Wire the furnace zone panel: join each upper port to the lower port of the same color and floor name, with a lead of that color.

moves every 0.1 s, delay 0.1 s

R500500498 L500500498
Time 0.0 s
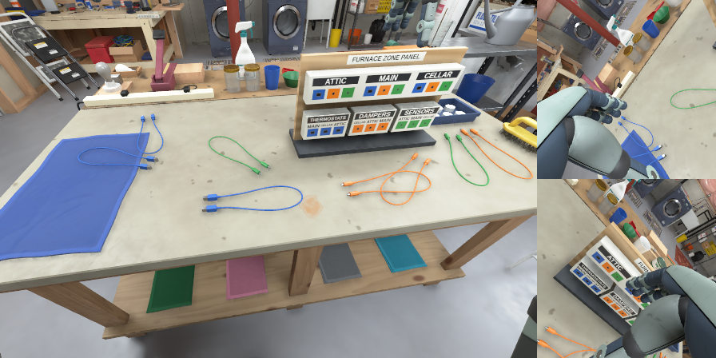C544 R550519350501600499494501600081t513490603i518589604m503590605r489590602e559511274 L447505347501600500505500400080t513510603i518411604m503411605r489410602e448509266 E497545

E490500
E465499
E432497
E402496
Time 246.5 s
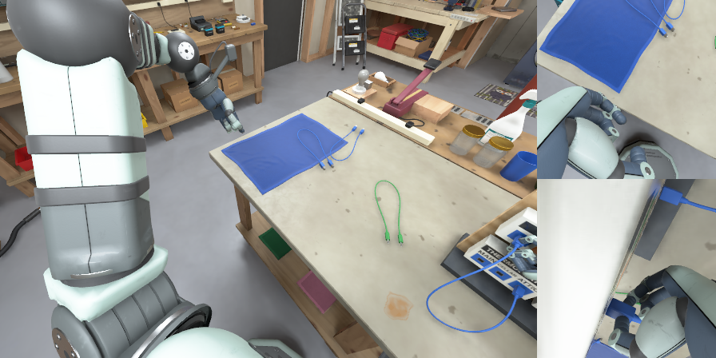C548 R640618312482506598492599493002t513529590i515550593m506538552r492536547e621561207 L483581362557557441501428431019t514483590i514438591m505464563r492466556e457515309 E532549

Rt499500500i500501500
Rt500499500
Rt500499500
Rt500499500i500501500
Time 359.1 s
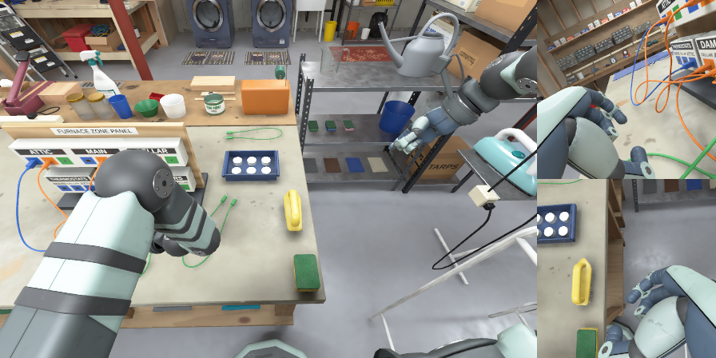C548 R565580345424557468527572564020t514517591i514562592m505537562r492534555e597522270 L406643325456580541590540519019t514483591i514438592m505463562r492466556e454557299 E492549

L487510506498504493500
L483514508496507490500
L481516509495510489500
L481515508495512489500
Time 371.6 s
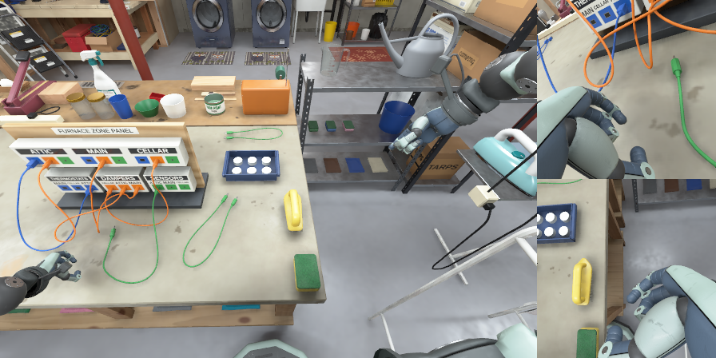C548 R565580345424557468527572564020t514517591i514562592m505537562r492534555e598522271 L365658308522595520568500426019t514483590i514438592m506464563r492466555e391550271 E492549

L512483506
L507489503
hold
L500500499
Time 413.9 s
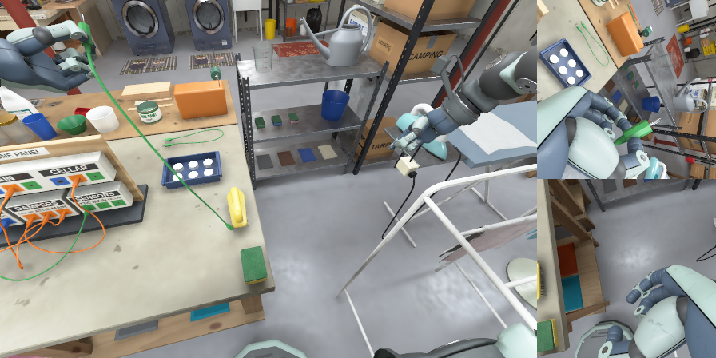C548 R565580345424557468527572564020t514517591i514562592m505537562r492534555e598522271 L439525336577487562534426442003t515474590i515453592m505462553r492464547e381541239 E492549

L500514498
L500512498
L500512499
L500512499
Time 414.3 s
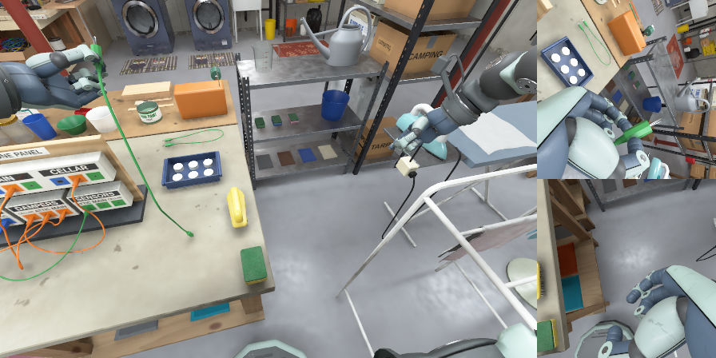C548 R565580345424557468527572564020t514517591i514562592m505537562r492534555e598522271 L439531336577487562534426442003t515474590i515453592m505462553r492464547e379544238 E492549

L500508498
L500503498
L500498498
L500493499
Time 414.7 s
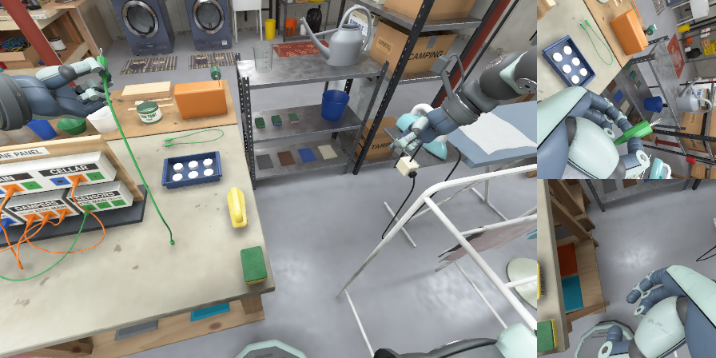C548 R565580345424557468527572564020t514517591i514562592m505537562r492534555e598522271 L439535336577487562534426442003t515474590i515453592m505462553r492464547e378546238 E492549

L500489499
L501487499
L501487498
L500487498
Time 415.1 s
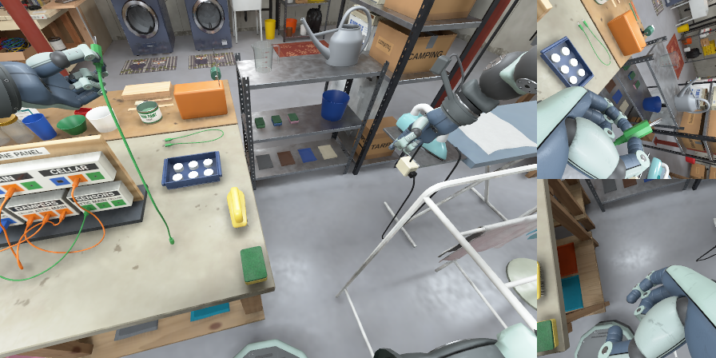C548 R565580345424557468527572564020t514517591i514562592m505537562r492534555e598522271 L439530336577487562534426442003t515474590i515453592m505462553r492464547e379544238 E492549

L499487499
L500487499
L500488499
L500489499
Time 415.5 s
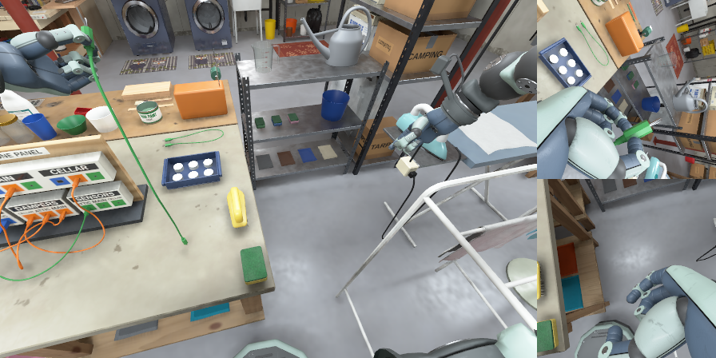C548 R565580345424557468527572564020t514517591i514562592m505537562r492534555e598522271 L439525336577487562534426442003t515474590i515453592m505462553r492464547e381541239 E492549

L499494501
L498502503t500496499
L496511506
L494518509
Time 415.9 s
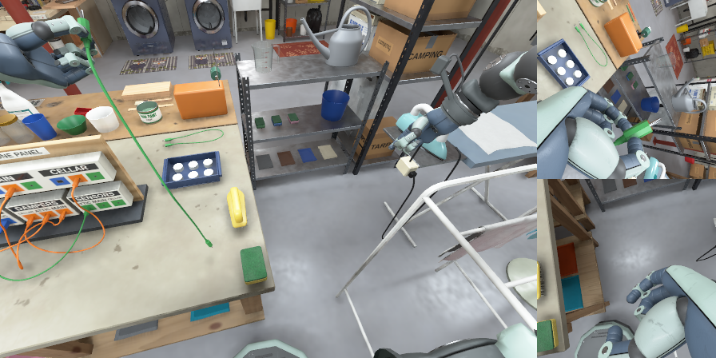C548 R565580345424557468527572564020t514517591i514562592m505537562r492534555e598522271 L438524337577487562534426442004t515474590i515453592m505462553r492464547e381540239 E492549

L492523513
L490524518
L488524523
L486523527
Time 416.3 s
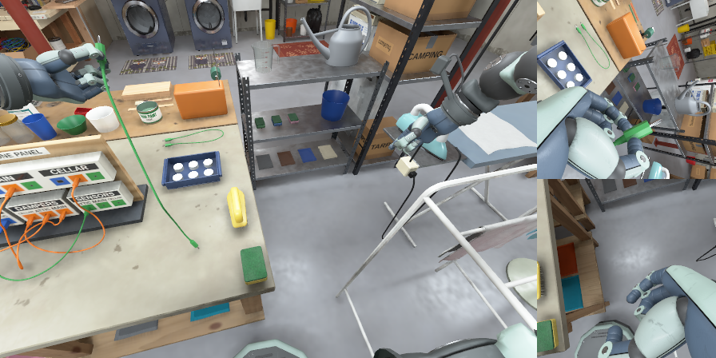C548 R565580345424557468527572564020t514517591i514562592m505537562r492534555e598522271 L434534345577487562534426442004t515474591i515453592m505462553r492464547e380544241 E492549

L485522530
L483520532
L482517534
L482515535
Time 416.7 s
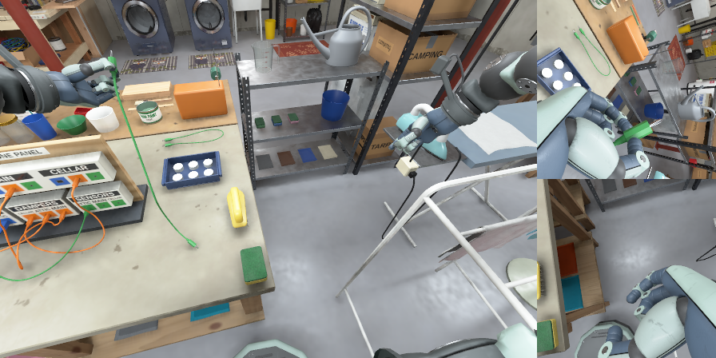C548 R565580345424557468527572564020t514517591i514562592m505537562r492534555e598522271 L427544359577487562534426442004t515474591i515453592m505462553r492464547e381546248 E492549

L482512535
L482510535
L482511530499499501500
L483512521499498503500
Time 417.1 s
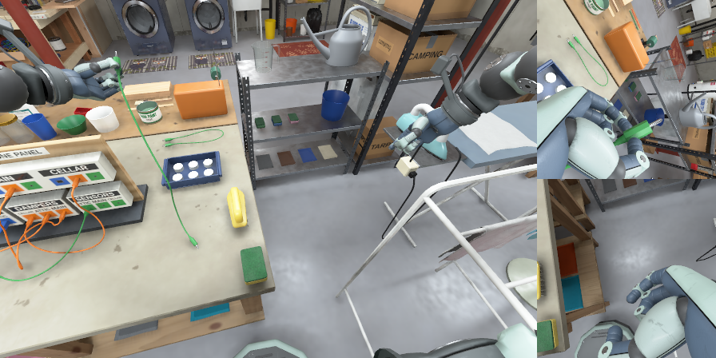C548 R565580345424557468527572564020t514517591i514562592m505537562r492534555e598522270 L418549375577488562535426442004t515474591i515453592m505462553r492464547e385546258 E492549

L484515504497497506500
L485519488495495508500e495503493
L486521472494494511500
L487525461493493514500
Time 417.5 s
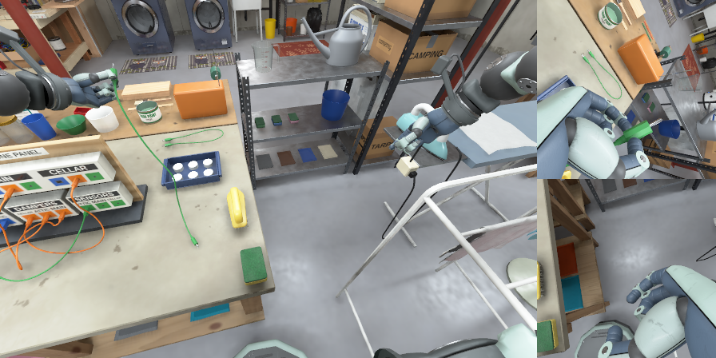C548 R565580344424557468527572564020t514517591i514562592m505537562r492534555e598522270 L411558375574499567545427449004t515474591i515453592m505462553r492464547e386547260 E492549

L488526456492492515500t501495498i501505497
L489527456491492515500t501493498i501506497
L489527458491493515500t501492497i502507496m500500499
L489527461492493515500i502508496
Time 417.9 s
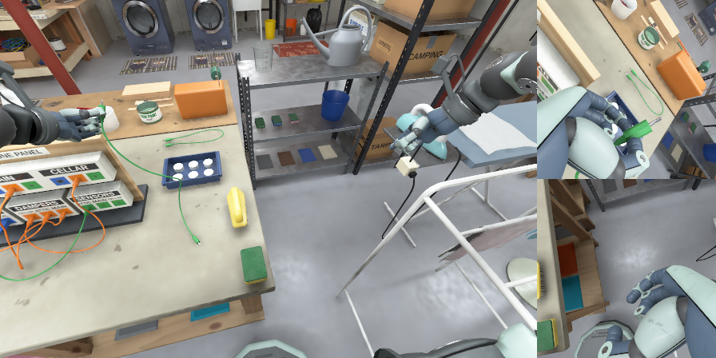C548 R565580345424557468527572564020t514517591i514562592m505537562r492534555e598522271 L406571357564523574566434464003t515473591i515453592m505462553r492464547e380547248 E492549

L488527464492493515500t501491496i502509495
L488527467491493515500t501490495i501510494
L488526470491493515500
L487526473492492515500
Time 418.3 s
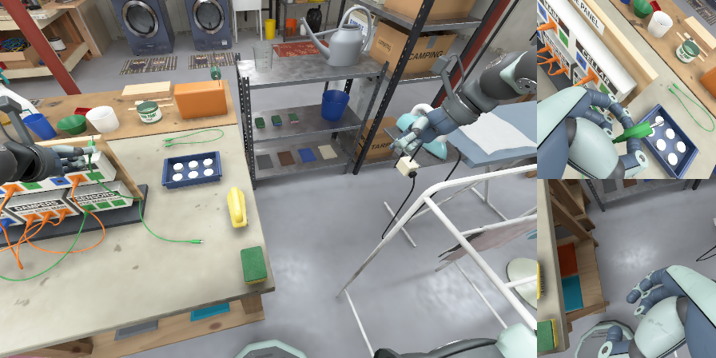C548 R565580345424557468527572564020t514517591i514562592m505537562r492534555e598522271 L400584342548546575582447480002t514473590i517453592m505462553r492464547e378549241 E492549

L488527475492492515500
L488528475491493515500t502492497i502508496
L488528474491493515500t501495498i501505497e507487508
L488528474492493515500t501496499i500504498e511480511
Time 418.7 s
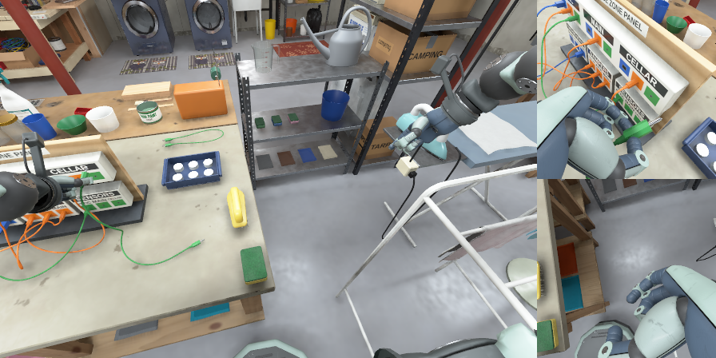C548 R565580345424557468527572564020t514517591i514562592m505537562r492534555e598522271 L394597331527564572594465496003t515473590i517453592m505462553r492464547e378548241 E492549

L487527475492492515500e516476518
L487527477492492515500m500500501e522474527
L487527480491493515500t501495498e528475536
L487528483491492514500e535479545
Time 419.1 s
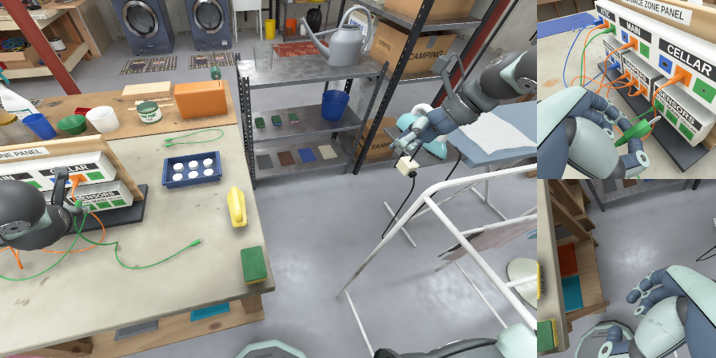C548 R565580345424557468527572564020t514517591i514562592m505537562r492534555e598522271 L388610321502576565599488510004t515474591i515453592m505462553r492464547e385538248 E492549

L486529487492492514500e541488553
L485529489492493515500e544500557
L485528491492493515500e546512557
L486528492492492515500e547523554
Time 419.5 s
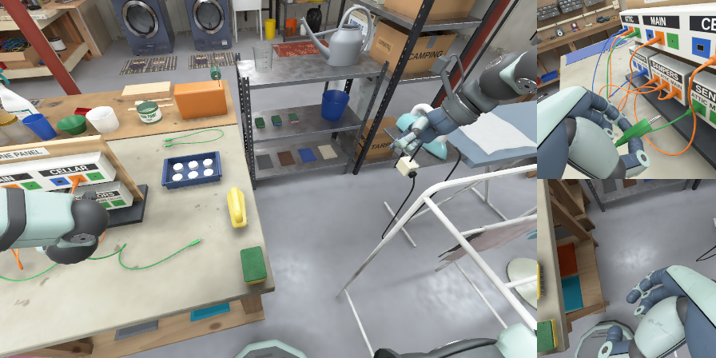C548 R565580345424557468527572564020t514517591i514562592m505537562r492534555e598522271 L380624315478582553597513521003t516474591i515453592m505462553r492464547e401533270 E492549

L486528494492493514500e547533548
L486528498493494513500e542537539
L487526506494494510500e536538530
L488525514496496507500e530535522
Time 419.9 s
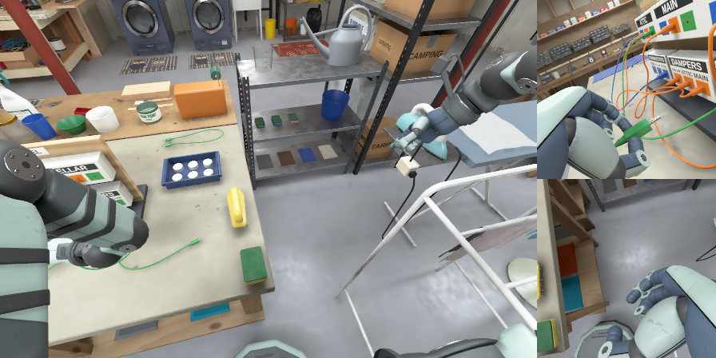C548 R565580345424557468527572564020t514517591i514562592m505537562r492534555e598522270 L373636313456580540589535528003t516474591i515453592m505462553r492464547e421546291 E492549

L489523524498498504500e517532514
L490522531499499502500t500495498e509530509
L491519534e504528506
L492517534e502527504
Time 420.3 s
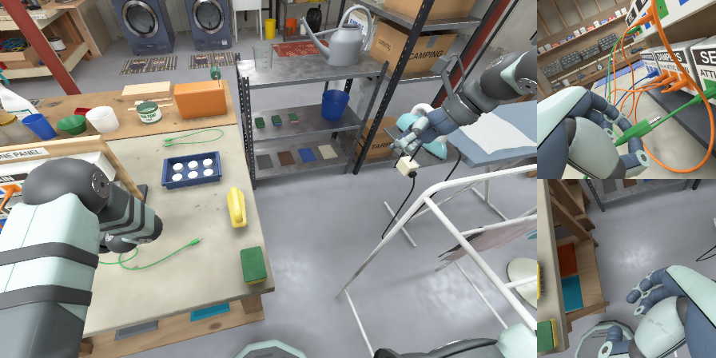C548 R565580345424557468527572564020t514517591i514562592m505537562r492534555e598522270 L369646325450579536586541530003t516474591i515453592m505462553r492464547e429560298 E492549

L494513529e498524502
L495509523t500494497i501505497
L495504515t500495498i501504498m500500499
L497501508
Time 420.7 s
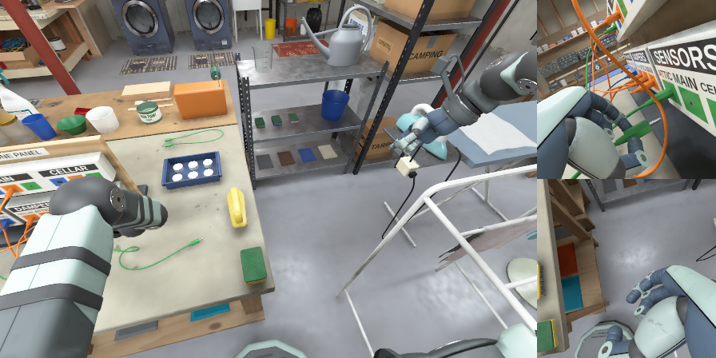C548 R565580344424557468527572564020t514517591i514562592m505537562r492534555e598522270 L366652337450579536586541530003t515473591i515453592m505462553r492464547e429571299 E492549

hold
L499499500m500500501
L499499499
hold
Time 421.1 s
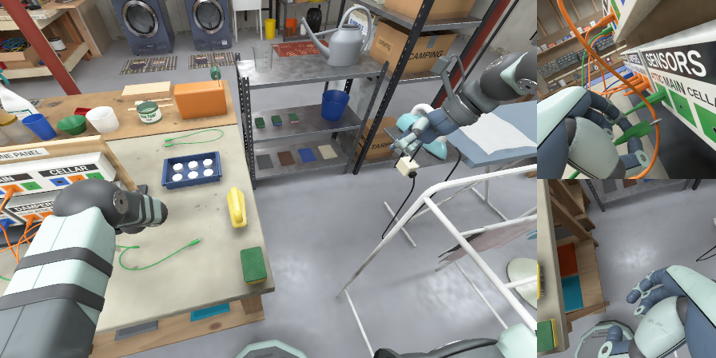C548 R565580344424557468527572564020t514517591i514562592m505537562r492534555e598522270 L366652339450579536586541530003t515473591i516453592m505462553r492464547e429572299 E492549

hold
L500499500
L500498502499501500500
L500497503
L500496503499501500500
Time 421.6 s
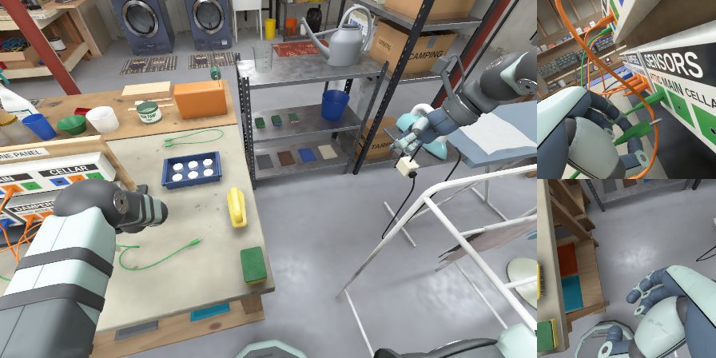C548 R565580344424557468527572564020t514517591i514562592m505537562r492534555e598522270 L366652339451579535587541529003t515473591i516453592m505462554r492464547e430572299 E492549

L500497503
L499498503499501500500
L499499504
L499499504
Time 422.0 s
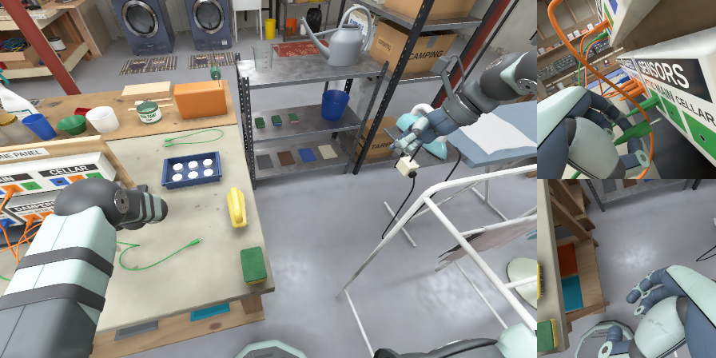C548 R565580344424557468527572564020t514517591i514562592m505537562r492534555e598522270 L366651341451580535587541527003t515473591i516453592m505462554r492464547e430572299 E492549

L499500503
L499500502
L500499502
L500499501
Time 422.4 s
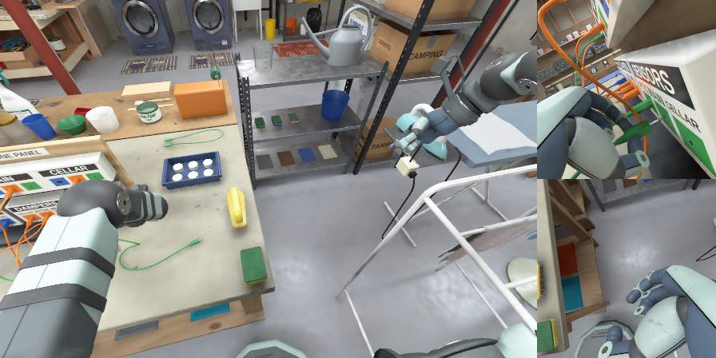C548 R565580344424557468527572564020t514517591i514562592m505537562r492534555e598522270 L365651343451580535587541527003t515473591i516453592m505462554r492464547e430573299 E492549

L499500500
L497501500
L497500500
L498499501
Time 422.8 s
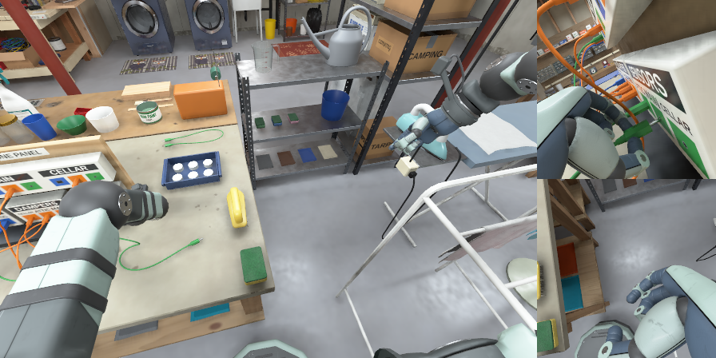C548 R565580344424557468527572564020t514517591i514562592m505537562r492534555e598522270 L365651344451580535587541527003t515473591i516453592m505462554r492464547e430574299 E492549

L499499502
L499499503
hold
L500500499t500493497i501507497
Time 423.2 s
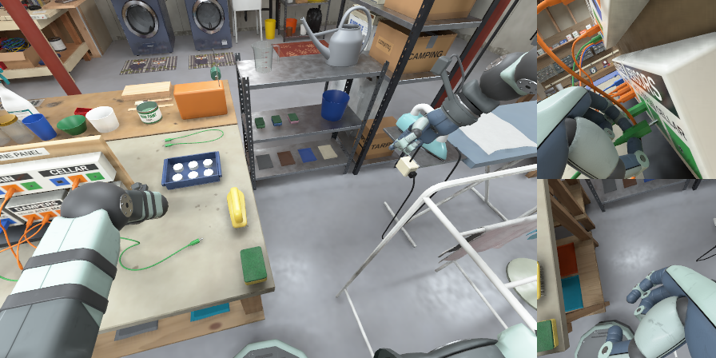C548 R565580344424557468527572564020t514517591i514562592m505537562r492534555e598522270 L365651346451580535587541527003t515473590i516453592m505462554r492464547e431575299 E492549

L500500498m500500499
hold
hold
hold
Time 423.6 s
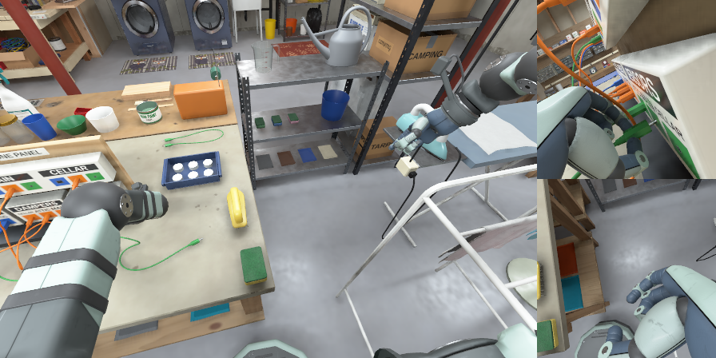C548 R565580345424557468527572564020t514517591i514562592m505537562r492534555e598522270 L365651345451580535587541527003t515473590i516453592m505462553r492464547e431574299 E492549

hold
Li501507496
L500499501499500499500t501490496i502509495
L499499505498499498500i502510495
L499499507499498499500t501489495i501510494
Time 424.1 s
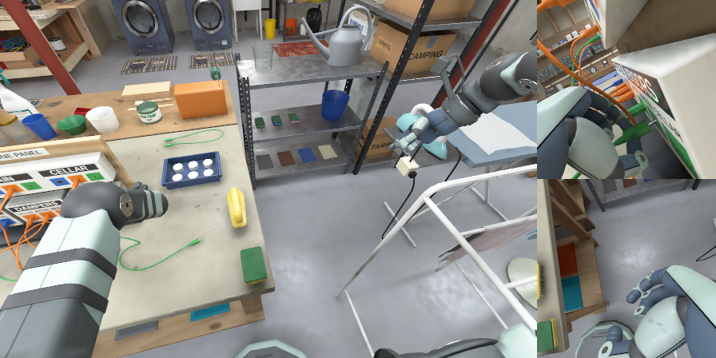C548 R565580344424557468527572564020t514517591i514562592m505537562r492534555e598522270 L365651346452581534587541527002t514473590i517453592m505462553r492464547e431574299 E492549

L500500507500497500500t502487494i501512493
L501500506501497500500t503485493i499514491
L502500505502497500500t503484492i498516489
L500500504502497500500t505483490i504518487
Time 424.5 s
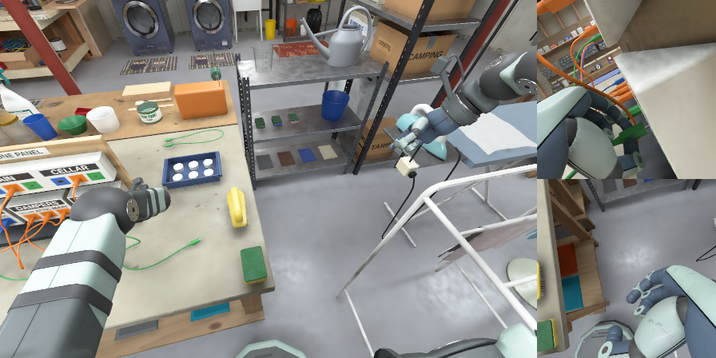C548 R565580345424557468527572564020t514517591i514562592m505537562r492534555e598522271 L365651348450581531586540531001t512471589i515453592m505462553r492464547e432578300 E492549

L500500505502497500500t506481490i505519486
hold
L500500505501499500500
L501500506
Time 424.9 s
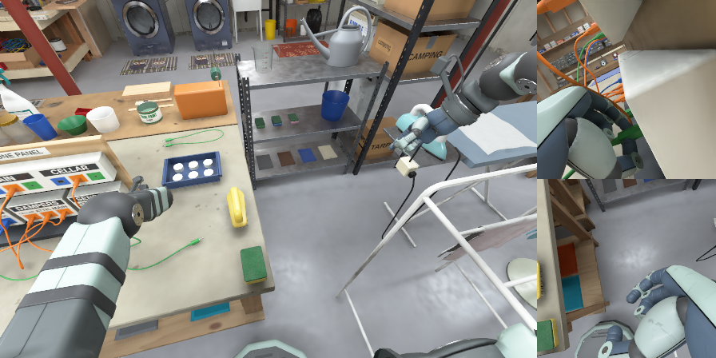C548 R565580345424557468527572564020t514517591i514562592m505537562r492534555e598522271 L365651349449580531584540536001t511471589i515453592m505462553r492464547e432581300 E492549

hold
L501500506
L501501506
L500501505
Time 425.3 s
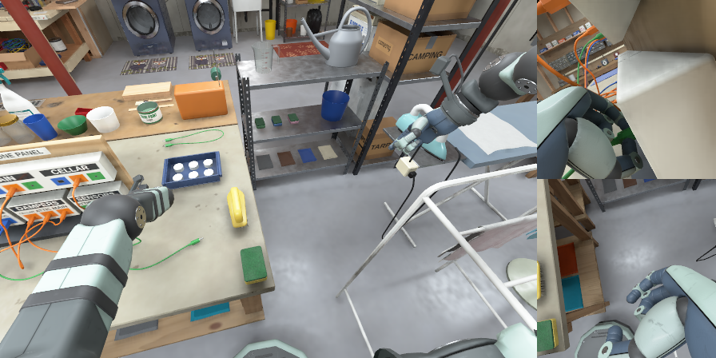C548 R565580345424557468527572564020t514517591i514562592m505537562r492534555e598522272 L365651350449580531584540536001t510470589i515452592m505462553r492464547e433583300 E492549

L500501505500501500500
L499501505
hold
hold
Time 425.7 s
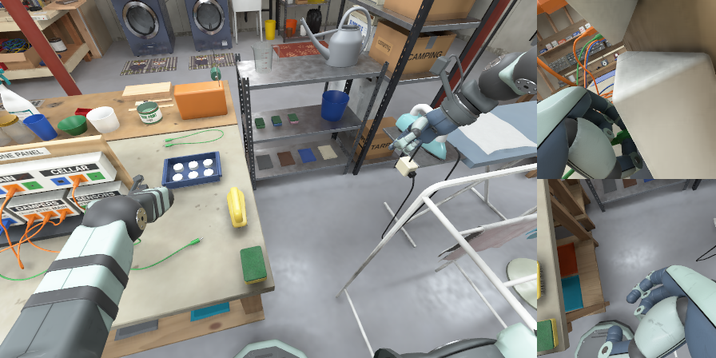C548 R565580345424557468527572564020t514517591i514562592m505537562r492534555e597523272 L364651350448580531584540536001t510470589i515452592m505462553r492464547e433584300 E492549

L500501501
hold
L501501501
L502500500t505486493i503515490
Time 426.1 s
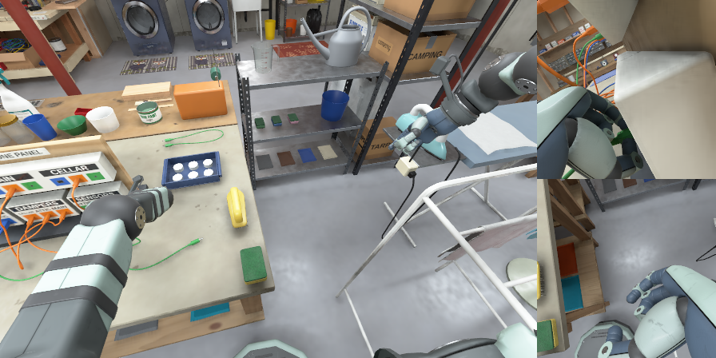C548 R565580345424557468527572564020t514517591i514562592m505537562r492534555e598522271 L364651350448580531584540536001t511470589i515452592m505462553r492464547e433583300 E492549

Lt502495498i501506497
L501501500t500501500i500501500
Li499500500
Lt500501500i500500499
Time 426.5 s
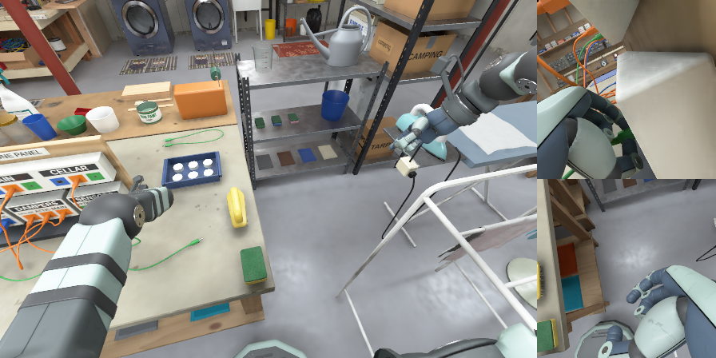C548 R565580345424557468527572564020t514517591i514562592m505537562r492534555e598522271 L365651349449580531584540536003t510472589i515451593m505462553r492464547e433582299 E492549

Lt500501500
Lt500503500i500499499
Lt501507501i499493499m500501503r500501502
Lt502506501i499492499m500500505r500501504
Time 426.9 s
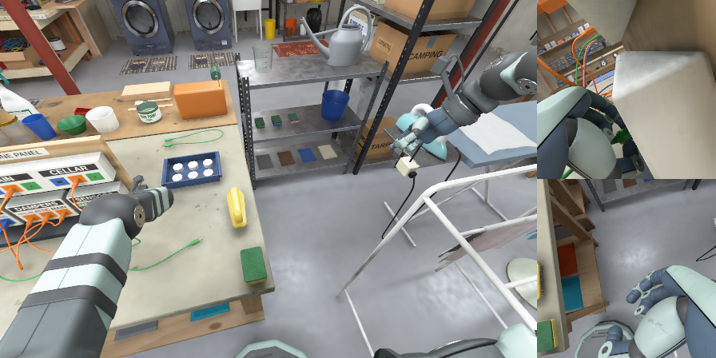C548 R565580345424557468527572564020t514517591i514562592m505537562r492534555e598522270 L365651349449580531584540536006t510474589i515448592m505462553r492464547e433582299 E492549

Lt503503501m500500505r500501504
Li500499500m500500505r500501505
L500498496t502500500m500501504r500501504
L501496493i500502500m500501504r500501503
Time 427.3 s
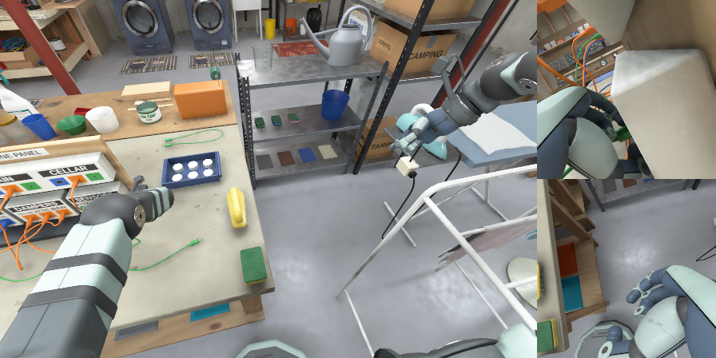C548 R565580344424557468527572564020t514517591i514562592m505537562r492534555e598522270 L365651349449580531584540536013t513478590i514442592m505463559r492466553e433582299 E492549

L503493488t501500500r500500502
L506490483
L510488475
L512488467
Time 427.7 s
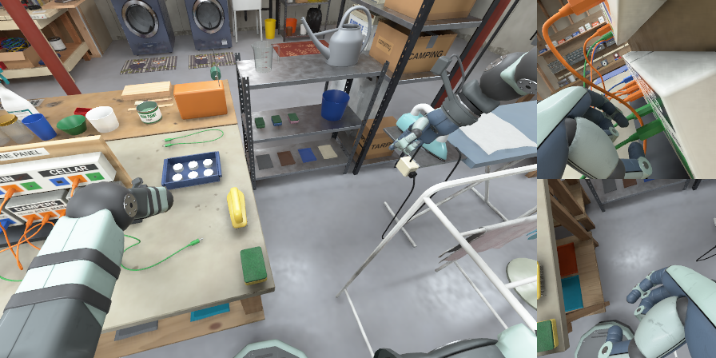C548 R565580344424557468527572564020t514517591i514562592m505537562r492534555e598522270 L367648344449580531584540536012t514478590i514443591m505464562r492466555e432575299 E492549

L512488460
L513490455
L513493453e507479498
L513495453500501499500t500502500i500498500e514482499
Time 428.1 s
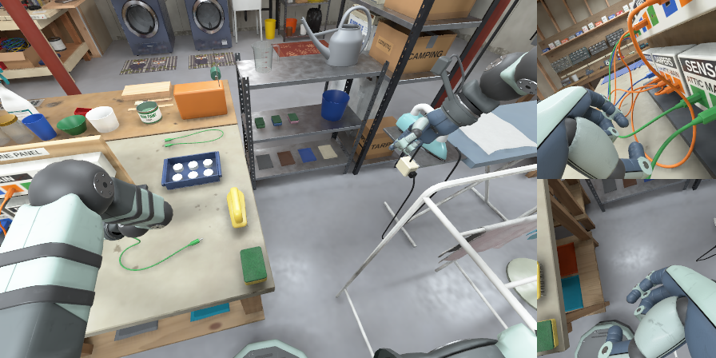C548 R565580344424557468527572564020t514517591i514562592m505537562r492534555e598522270 L374644326449580532584540536012t514478590i514443591m505464562r492466555e430561298 E492549

L515497463499504499500t499505500i499495500e512486499
L517499477499507498500e507491499
L519501495499511496500t500503500e507493499
L520503509499514495500i500499500
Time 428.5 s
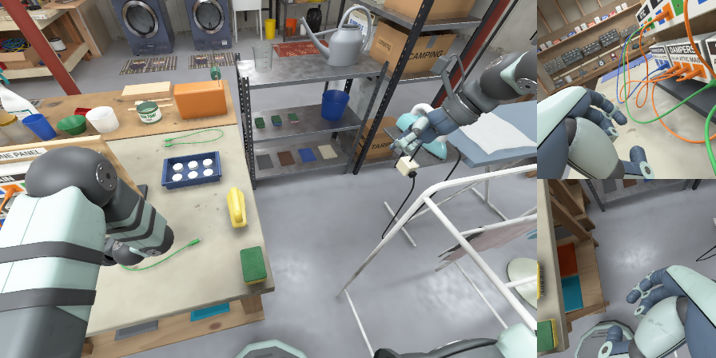C548 R565580345424557468527572564020t514517591i514562592m505537562r492534555e598522270 L381643314454581535588538528018t513482590i514439592m505464562r492466555e435555298 E492549

L520505517499516495500
L521505520499518494500
L522505519499518494500
L522505516499518494500
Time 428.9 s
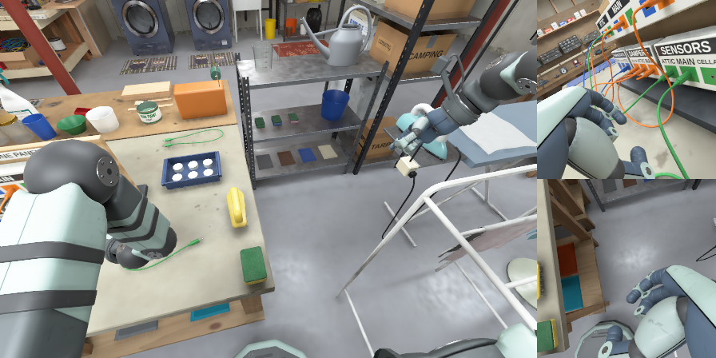C548 R565580345424557468527572564020t514517591i514562592m505537562r492534555e598522270 L391645322471585544595531504019t514483590i514438592m505464562r492466555e437552297 E492549

L523505513499518494500
L523505509499518494500
L523505507499518494500
L523505506499518494500
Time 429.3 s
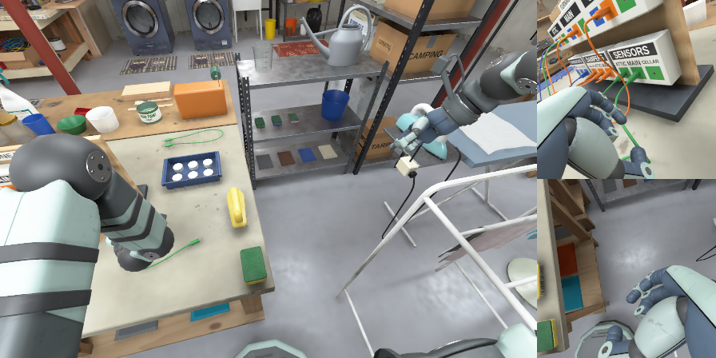C548 R565580345424557468527572564020t514517591i514562592m505537562r492534555e598522270 L402647328491587548595523477019t514483590i514438592m505464562r492466555e437548296 E492549

L524505506499518493500
L524505505499518493500
L523505502499517494500
L524505500499517494500
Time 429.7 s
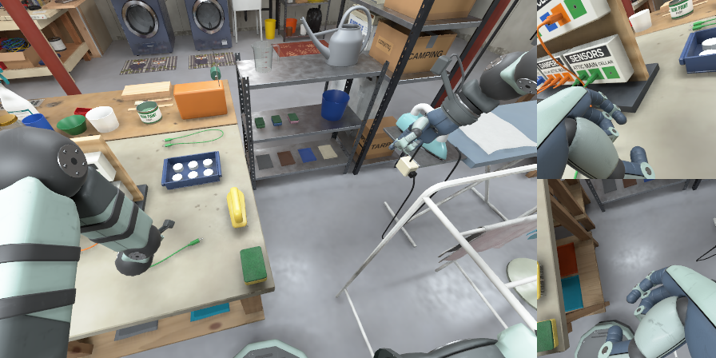C548 R565580345424557468527572564020t514517591i514562592m505537562r492534555e598522270 L414650332512588546587513452019t514483590i514438592m505464562r492466555e432545294 E492549

L526506497499518494500
L526505494499518494500
L526505491499518494500
L527505490499518494500
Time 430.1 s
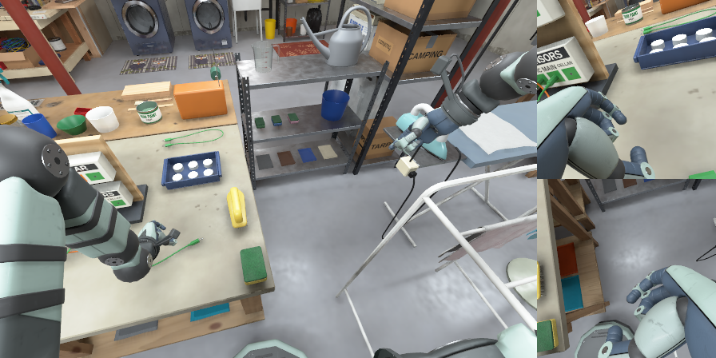C548 R565580345424557468527572564020t514517591i514562592m505537562r492534555e598522270 L426652330531587539571506430019t514483590i514438592m505464562r492466555e429543292 E492549

L525508491499516494500
L521512492499514495500
L515515494499511496500
L509515496500507497500e499521507
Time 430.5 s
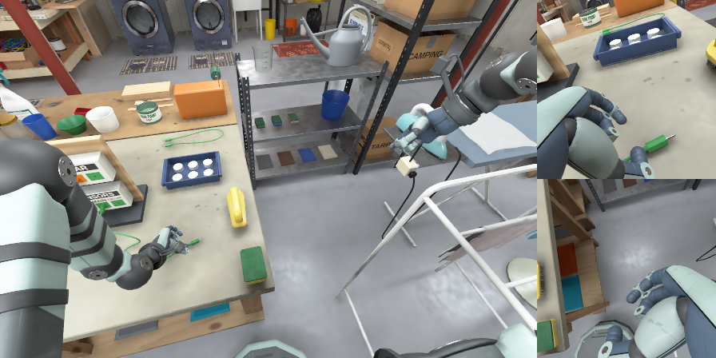C548 R565580345424557468527572564020t514517591i514562592m505537562r492534555e598522270 L437656327545584529554501416019t514483590i514438592m505464562r492466555e426548294 E492549

L504513497e499517505
L501510498e499511503
hold
hold
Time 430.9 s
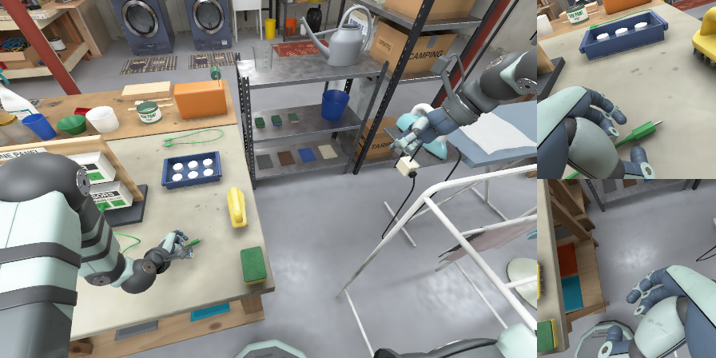C548 R565580345424557468527572564020t514517591i514562592m505537562r492534555e598522270 L439661326548584527550500414019t514483590i514438592m505464562r492466555e425556296 E492549

hold
L499500499t500498500i500501500
L499501500t500497500i500503499m500500499
L499502501t500499500i500501500m499500500
L500502502t500499500i500502500
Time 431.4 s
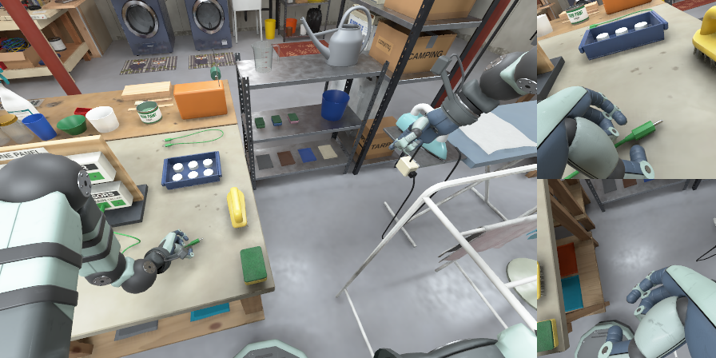C548 R565580345424557468527572564020t514517591i514562592m505537562r492534555e598522270 L439662326548583528551500414016t514481590i514440591m505464562r492466555e425556296 E492549

L500502503500501500500t500496499i501505499m500500499r500500499
L500502503t500501500i500501500m501500500r500500501
L499503503t500500501r500500501
L499503503t500501501m500500501
